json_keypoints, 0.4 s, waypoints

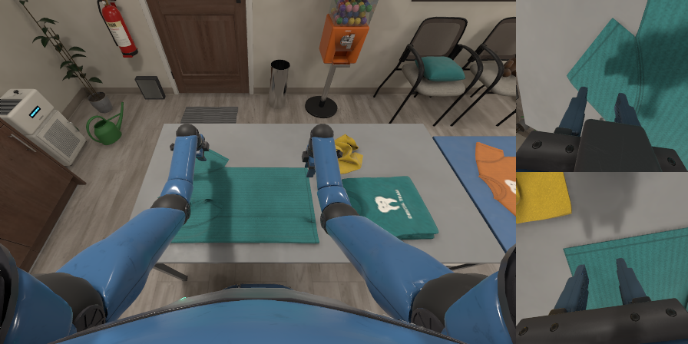R 625 -226 871, 0 0 -100, -100 -1 0, 42. L 717 256 871, 34 0 -94, -94 -1 -34, 42. Base. Head 0 56. Camera 102 0 1633, 56 0 -83, 0 -100 0
{"right": {"points": [625.4, -226.1, 991.5, 655.9, -226.1, 871.4, 594.1, -226.6, 871.6]}, "left": {"points": [676.4, 256.3, 983.8, 688.0, 256.2, 860.4, 746.6, 256.7, 881.7]}, "base": [0.0, 0.0, 0.000], "head": [0.000, 0.977]}

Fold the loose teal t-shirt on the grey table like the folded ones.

{"right": {"points": [625.4, -226.2, 991.7, 655.8, -226.2, 871.5, 593.9, -226.6, 871.8]}, "left": {"points": [676.0, 256.3, 984.1, 687.7, 256.2, 860.7, 746.3, 256.7, 882.0]}, "base": [41.2, -2.2, 0.002], "head": [-0.002, 0.978]}
